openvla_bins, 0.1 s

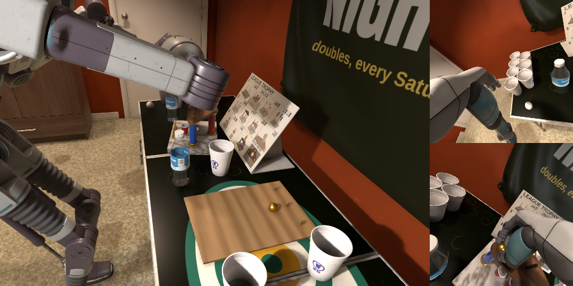R -94 -220 1216, -3 85 53, 94 -15 30, 16, tips 15 41 152, 34 74 153, 10 80 155. L -432 -433 1333, -4 84 54, -69 37 -62, 119, tips 21 14 152, 30 -130 154, 6 -130 154. Base. Camera 624, 5 -85 -52

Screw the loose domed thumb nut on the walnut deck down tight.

128 128 128 128 129 129 1 129 128 128 128 128 128 128 127 127 128 128 128 128 128 128 255 128 128 128 128 128 128 128 128 128 128 128 128
